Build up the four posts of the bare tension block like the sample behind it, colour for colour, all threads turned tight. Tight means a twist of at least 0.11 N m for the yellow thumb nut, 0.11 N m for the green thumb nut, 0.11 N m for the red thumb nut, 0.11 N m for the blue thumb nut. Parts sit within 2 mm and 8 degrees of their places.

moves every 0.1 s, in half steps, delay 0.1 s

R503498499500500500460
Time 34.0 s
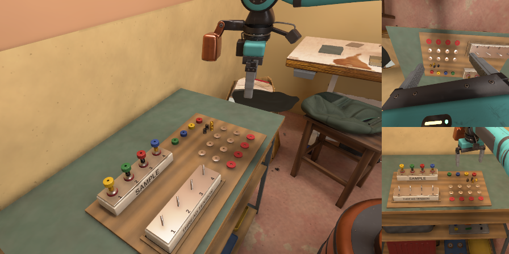C537 R541573391500600500470500404110

R498512495500502500460
R493534486500506500460
R482564475500510500461
R474594465500514500500
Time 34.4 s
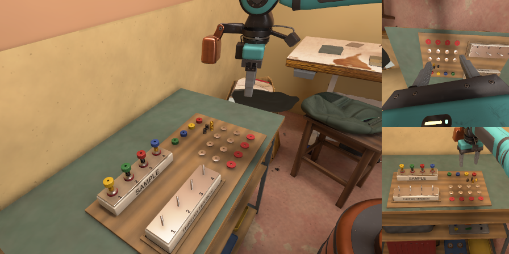C537 R540576390500600500469500405055

R468614458500516500500
R464626456500518500500
R465630454500518500500
R465630454499520502500
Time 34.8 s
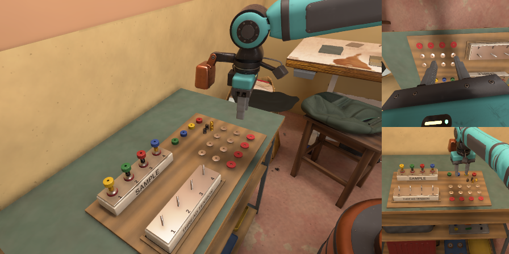C537 R535594384501600500461500408041

R472630459499520502500
R477630468499518502500
R486622481500516500500
R493608491500514500500
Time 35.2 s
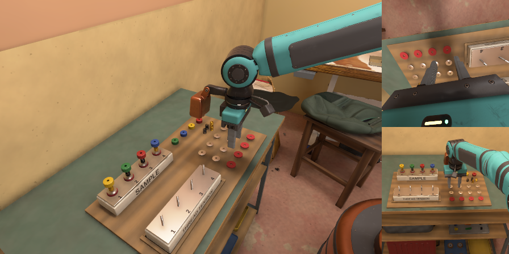C537 R530614378500600500451500413041

R498588495500512500500
R501564498501510503500
R503542499
hold
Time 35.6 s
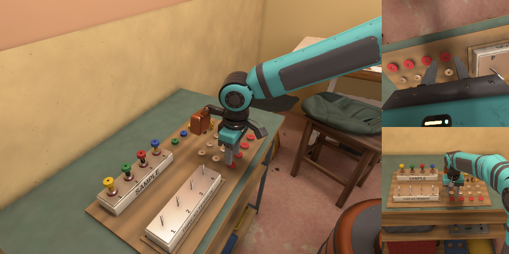C537 R530629377500600500446500416041

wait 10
R501496498
hold
hold
hold
R502500501
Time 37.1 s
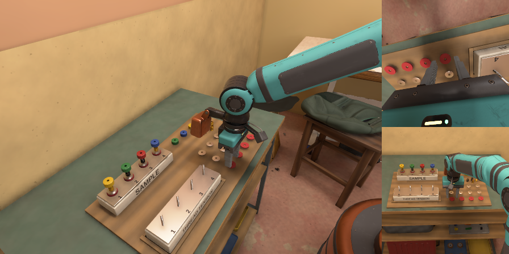C537 R530630377500600500445500416041

R502510501
R502522501
R500528500
R500526500
hold
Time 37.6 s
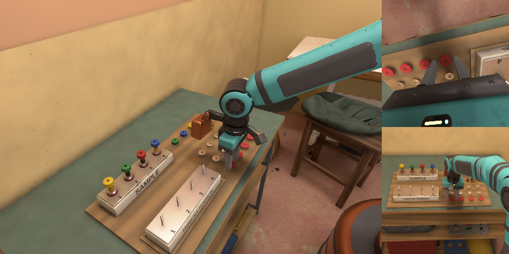C537 R530633378500600500445500416041

hold
hold
R503498499500500500460
hold
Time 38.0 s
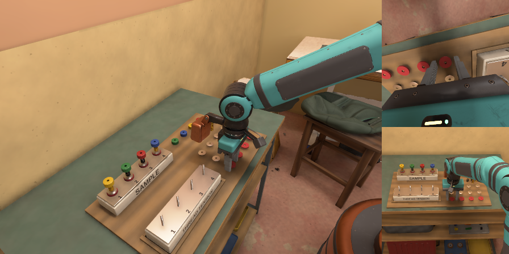C537 R530635378500600500445500416041

hold
hold
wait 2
R499472497
R495446491
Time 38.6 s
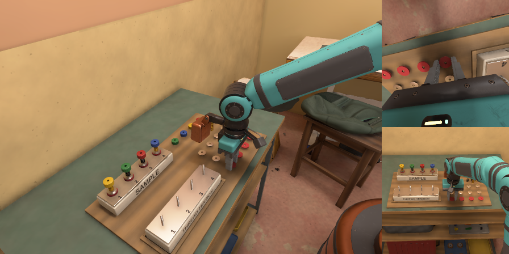C537 R530635377500600500445500416029

R479414473
R460400452
R441400431
R425410415
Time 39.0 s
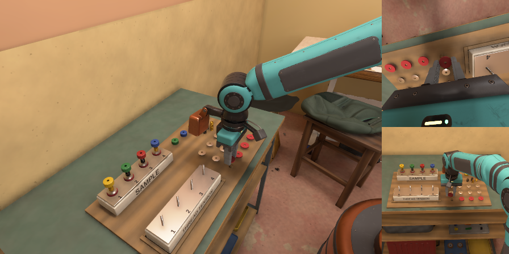C537 R527625375499600500445500416029

R416432403
R411452394
R407474388
R403488386
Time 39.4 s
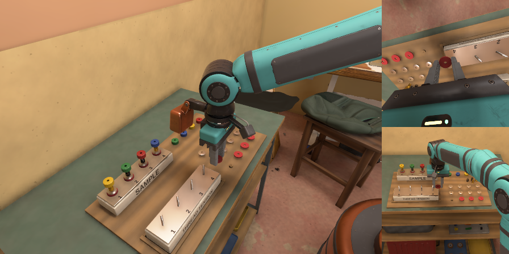C537 R515613361500600501445500416029

R403494386
R403498386
R405498387
R408498390
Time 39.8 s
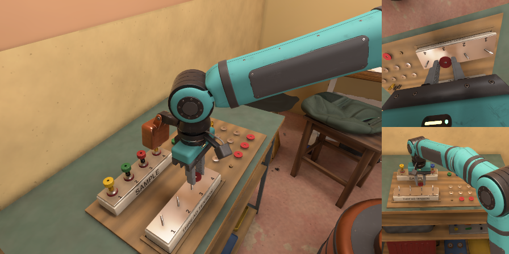C537 R499612343500600501445501416029

R417502401
R429506417
R449514441
R468520462
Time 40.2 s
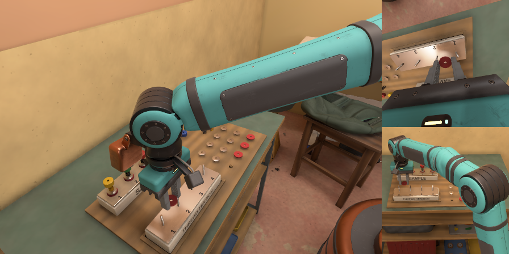C537 R485613326500600501445501416029

R486518483
hold
hold
hold
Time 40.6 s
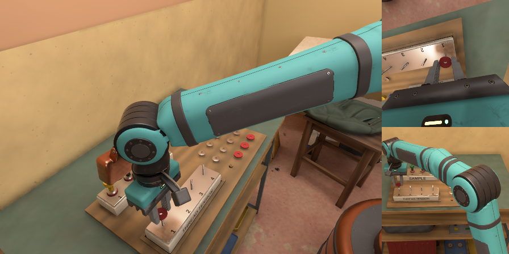C537 R481616322500600500445500416029

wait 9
R504496502
hold
hold
hold
hold
hold
R501498503
R500502504
R500506504
R503510503
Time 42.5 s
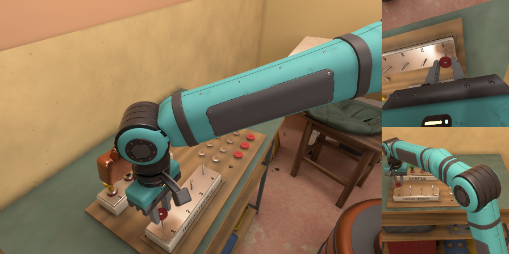C537 R481616322500600500445500416029

R504512502
R504512502
R502514501
R502514501
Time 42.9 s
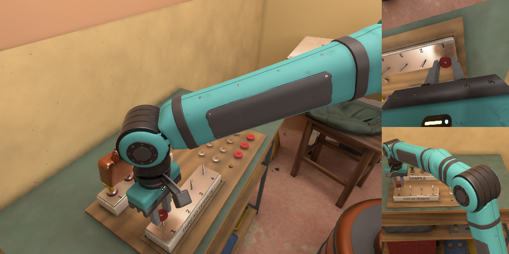C537 R481618322499600500445500416029

R502514501
R502514501
R502512501
R502512501
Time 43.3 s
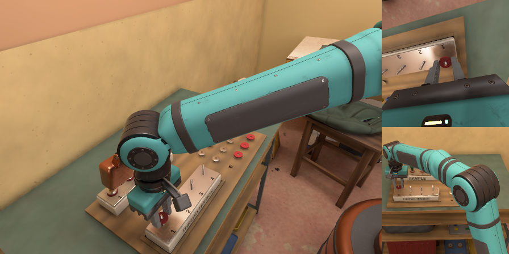C537 R481620322500600500445500416029

R504512502
R504514502
R502514501
R502514501
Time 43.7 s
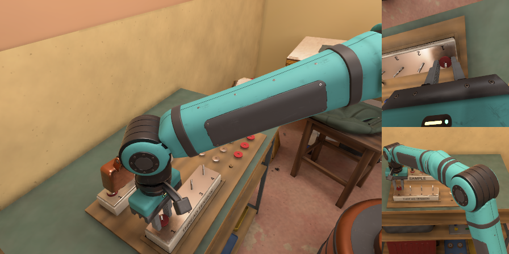C537 R481623322500600500445500416029

R502514501
R502512501
R502508501
hold
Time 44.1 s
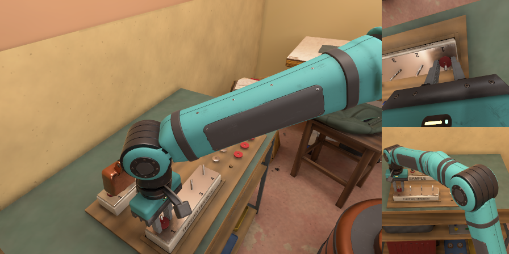C537 R481626322500600500445500416029

R504500502
hold
hold
R502498501500500500512
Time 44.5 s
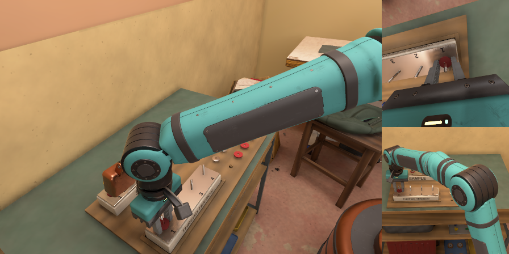C537 R481626322500600500445500416029

hold
hold
hold
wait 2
R504470502
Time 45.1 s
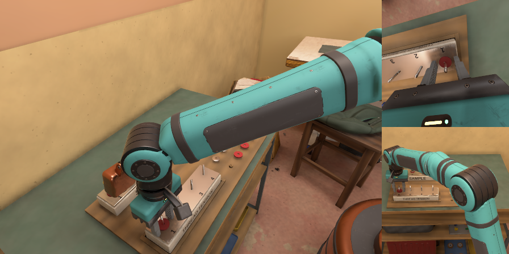C537 R481627322500600500445500416041

R504444502
R506416507
R512410518500500500496
R528430547
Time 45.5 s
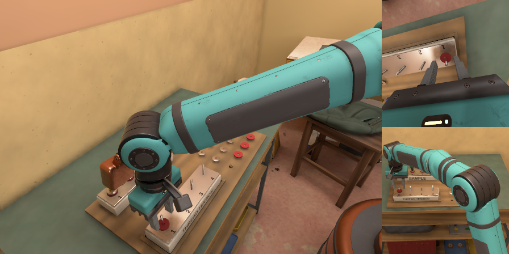C537 R481619322500600500445500416041

R547454577
R563476606
R574490621
R578494627
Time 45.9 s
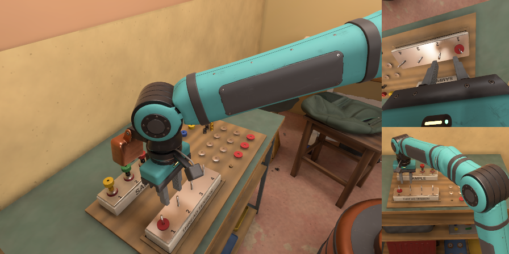C537 R488612334500600500445500416037

R579498630
R579496630
R578498632
R579506630
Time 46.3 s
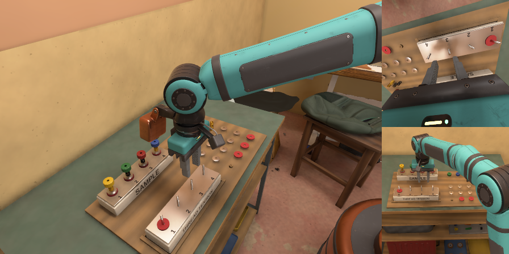C537 R500611354500600500445500416037

R578520627
R571542618
R565564607
R553574588
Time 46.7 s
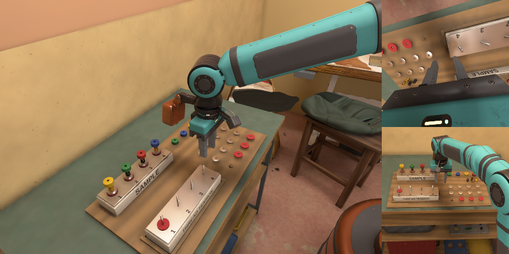C537 R511615374500600500445500416037

R542576568
R527564542
R516550524
R509530510
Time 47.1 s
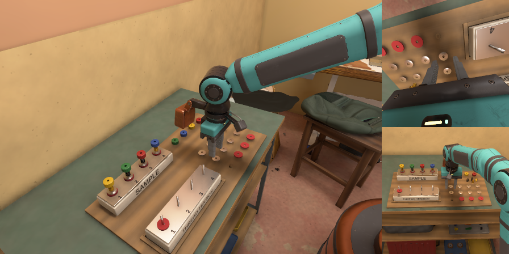C537 R518627384500600500445500416037

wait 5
R501498498
hold
hold
R501512498
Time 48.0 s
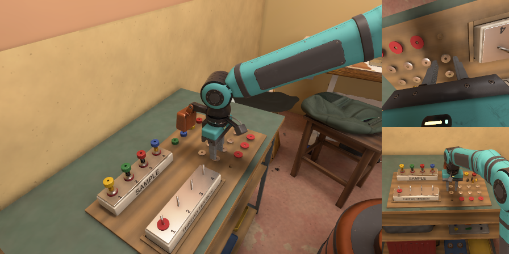C537 R518630385500600500445500416037

R501524498
R501532498
R501528498
R501518498
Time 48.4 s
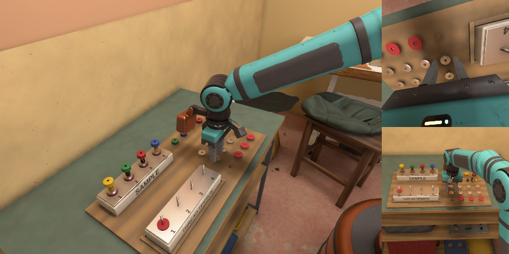C537 R518633385500600500445500416037

hold
hold
R502498501500500500463
hold
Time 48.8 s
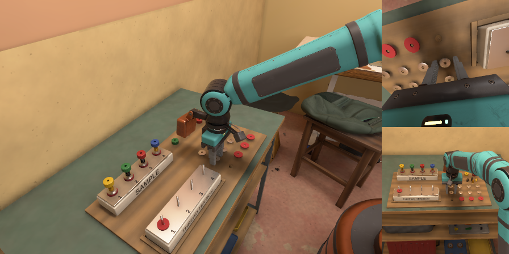C537 R518636385500600500445500416037

hold
hold
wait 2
R500472496
R496444489
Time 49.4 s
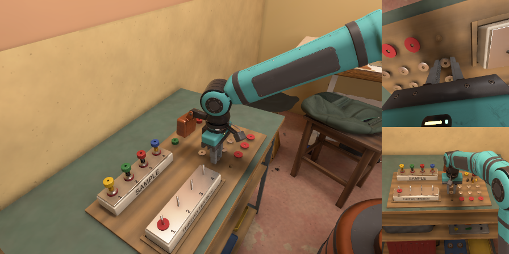C537 R518636385500600500445500416025

R484410471
R474394450
R456396425
R445408405
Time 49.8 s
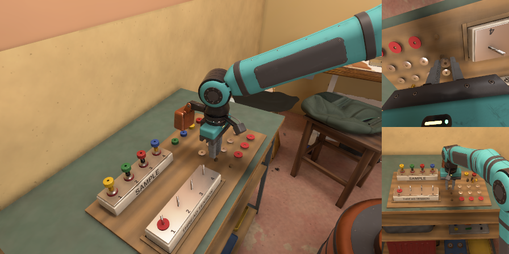C537 R517627383500600500445500416025

R437432390
R430456378
R427476372
R426490370
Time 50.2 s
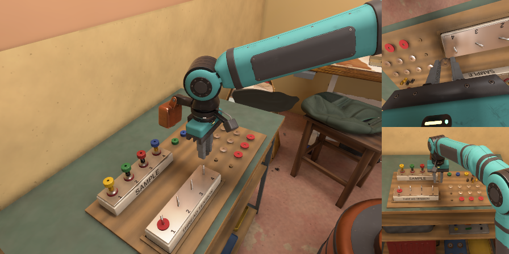C537 R507613366500600501445501416025

R424496369
R426496370
R426498370
R429498376
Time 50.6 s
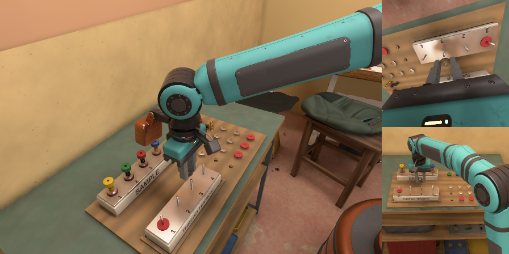C537 R495612346500600501445501416025

R437504388
R447508405
R463516434
R477522457
